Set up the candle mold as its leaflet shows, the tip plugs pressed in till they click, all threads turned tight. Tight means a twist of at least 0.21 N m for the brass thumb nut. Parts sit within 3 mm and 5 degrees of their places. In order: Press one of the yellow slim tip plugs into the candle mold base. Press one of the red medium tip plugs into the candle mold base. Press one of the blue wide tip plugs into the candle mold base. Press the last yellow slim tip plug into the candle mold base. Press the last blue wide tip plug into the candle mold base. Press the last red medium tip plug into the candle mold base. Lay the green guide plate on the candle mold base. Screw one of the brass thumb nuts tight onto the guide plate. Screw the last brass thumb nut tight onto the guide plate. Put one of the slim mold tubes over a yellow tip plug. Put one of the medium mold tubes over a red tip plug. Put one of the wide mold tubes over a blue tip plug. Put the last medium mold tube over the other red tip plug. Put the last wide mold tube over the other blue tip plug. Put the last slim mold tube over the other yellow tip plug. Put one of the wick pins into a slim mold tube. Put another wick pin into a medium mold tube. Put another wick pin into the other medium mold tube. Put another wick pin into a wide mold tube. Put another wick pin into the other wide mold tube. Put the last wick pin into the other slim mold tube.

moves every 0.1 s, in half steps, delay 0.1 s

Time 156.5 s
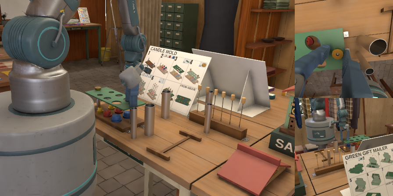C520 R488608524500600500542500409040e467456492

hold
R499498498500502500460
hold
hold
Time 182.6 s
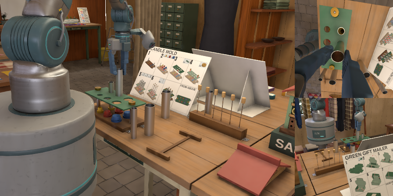C520 R474584559500600500583500556031e451452495

hold
hold
hold
R499498498
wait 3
R499510498
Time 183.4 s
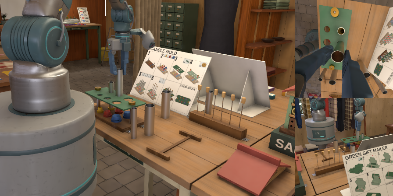C520 R474584559500600500583500556031e451452495

R499524498
R499536498
R499542498
R499542498
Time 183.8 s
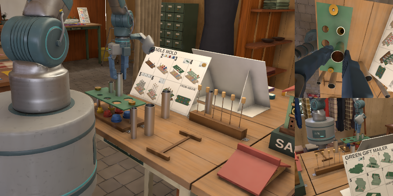C520 R474591559500600500583500556031e453456499

R499538498
R499530498
R499524498
R499516498
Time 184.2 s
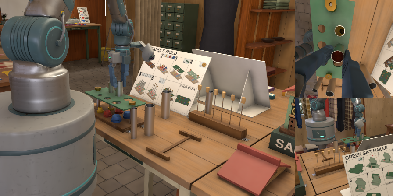C520 R474599559500600500583500556031e454460503

R499514498
R499512498
R499508498
hold
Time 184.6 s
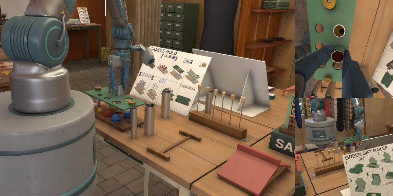C520 R473602559499600499583501556031e455462504

hold
R499498498500500500500
hold
hold
hold
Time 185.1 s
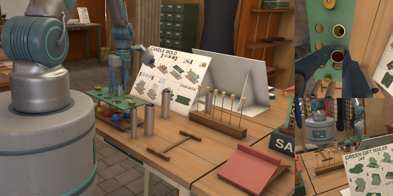C520 R474602559499600499583501556031e455462505

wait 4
R499496498500500500522
hold
hold
R498498496
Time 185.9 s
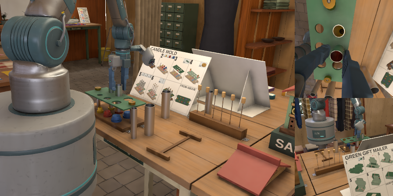C520 R474602559499600499583501556053e455462505

R498496496
R499484498502500499500
R502468499
R502448499501500497500
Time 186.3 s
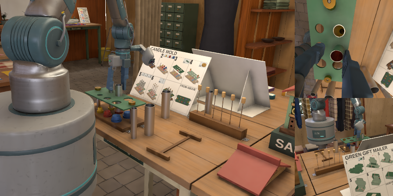C520 R474599559499600500583501556053e454460503

R504434498
R516434498
R539444499
R565460499
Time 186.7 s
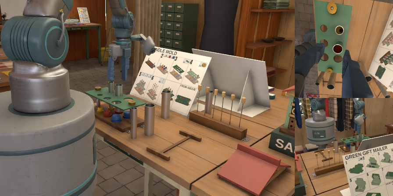C520 R477587559501600500583499556053e454454496

R587472501
R599488498
R603498498
R603506498
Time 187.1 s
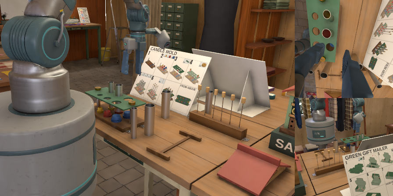C520 R499583560500600500583500556053e464457496

R604512500502500499500
R601522499
R592532498
R573544498
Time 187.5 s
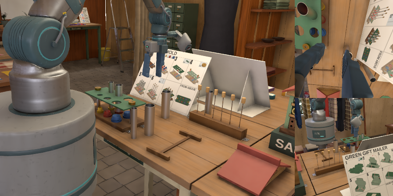C520 R518587560499600500583501556053e476467498

R551548498
R525540498
R508526499
R501512497
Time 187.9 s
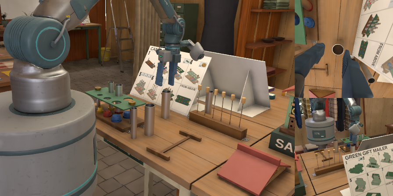C520 R528596561499600500583500556053e482474500

hold
hold
hold
R498508496
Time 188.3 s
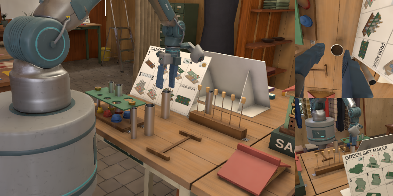C520 R528598560500600500583500556053e482474500

R498520496
R500532496
R500536496
R498530496
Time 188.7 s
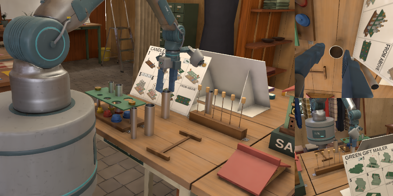C520 R528604560500600500583500556053e483478502

R497522497
R497512497
R496506495
hold
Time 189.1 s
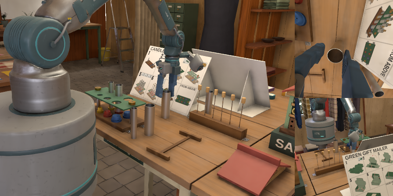C520 R528608560500600500583500556053e484480503

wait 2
R499496498500500500460
R499496498500500500460
R498498496500500500460
hold
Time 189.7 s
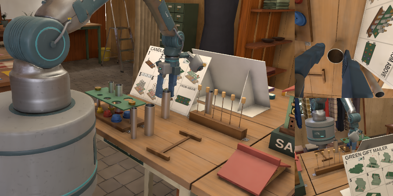C520 R528608560500600500583500556040e484480503

R499496498500500500460
hold
R499490498
R497478497
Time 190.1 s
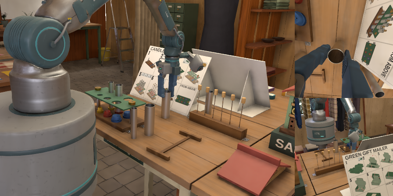C520 R528608560500600500583500556039e484480503

R494458496
R489438494
R474426489
R454420484
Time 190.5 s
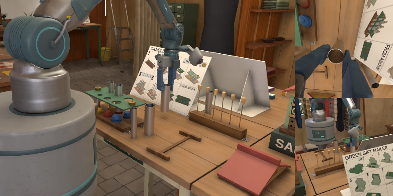C520 R525597559500600500583500556039e480472499

R435422479
R423430476
R415442473
R410452472
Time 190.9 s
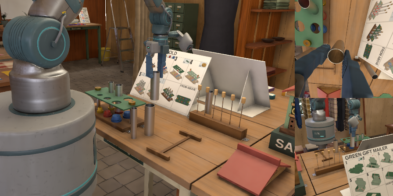C520 R510582554501600501583499556039e468457492

R410462472
R410470472
R420482475
R437500479
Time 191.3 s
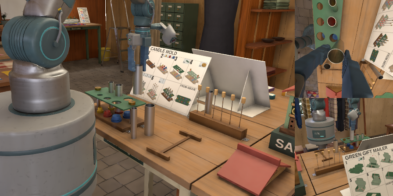C520 R491576549501600500583499556039e458448486

R457514485
R477520492
R491516495
hold
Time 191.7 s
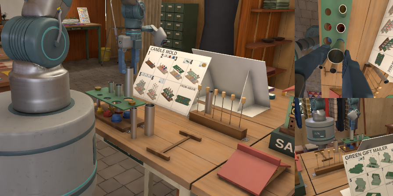C520 R486580547500600500583500556039e456448487

R498500496
hold
hold
R498502501495500498500
R498506501492500497500
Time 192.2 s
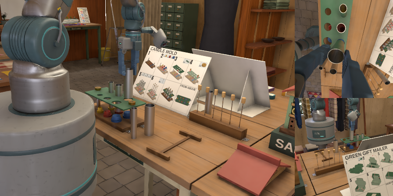C520 R486580547500600500583500556039e456449488

R498508501
R497506499497500499500
R498502496
R498502496
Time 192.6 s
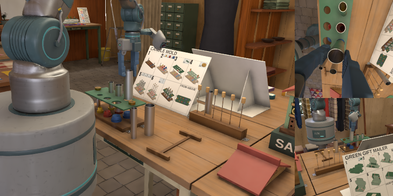C520 R485583548501600496583501556039e456450490

R498504496
R499506498
R499504498
hold
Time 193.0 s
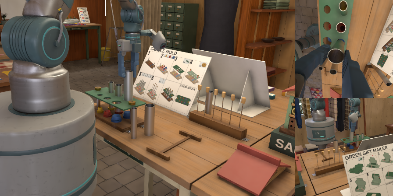C520 R486583548501600495583502556039e456451491

hold
R498500496
R499494498
R498494501
R497494503
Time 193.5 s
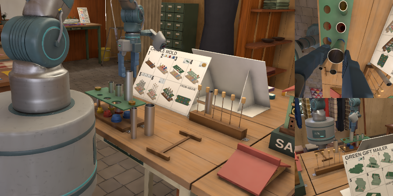C520 R486583548501600496583501556039e456450490

hold
R500498500
R499502498
R499506498
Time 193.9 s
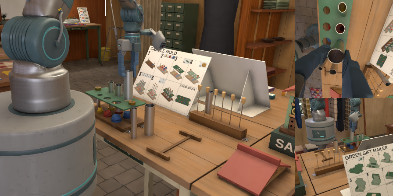C520 R485583549502600496583501556039e456451491

hold
hold
hold
R498510496
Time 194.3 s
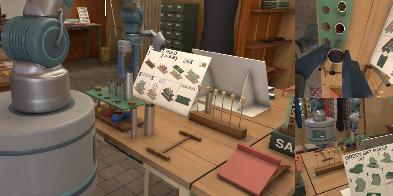C520 R485584549502600496583501556039e456451491

R498524496
R498538496
R499542498
R498542496
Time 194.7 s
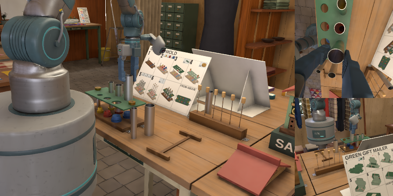C520 R485591549501600495583501556039e458455495

R498536496
R498530496
R499522498
R499518498
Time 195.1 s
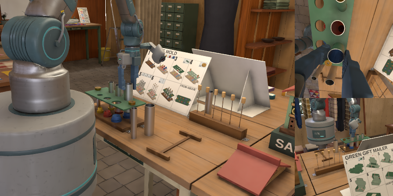C520 R485599548501600496583501556039e460459499

R497516499
R498514501
R498508501
R498504501
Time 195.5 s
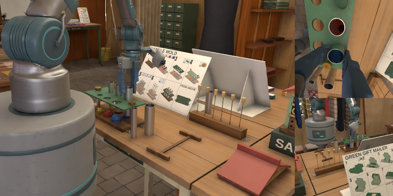C520 R486602548501600495583502556039e461461500

hold
hold
R499498498500500500500
hold
hold
hold
R499496498
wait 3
R499498498500500500510
R499498498500500500507
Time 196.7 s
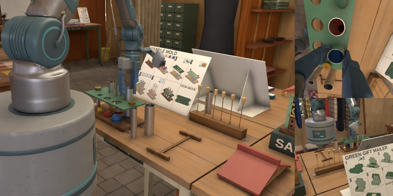C520 R486602548501600495583502556039e461461500

hold
hold
R498494496
R499484498504500498500
